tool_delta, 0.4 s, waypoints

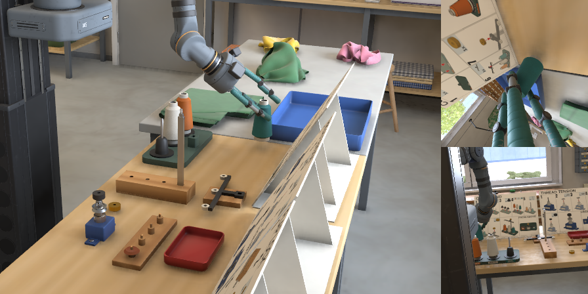R 151 566 1713, 76 63 15, -62 77 -13, 52. Base. Camera 682, 1 37 93, 100 -3 0

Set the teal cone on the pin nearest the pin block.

R552510352500512510498 B500500500
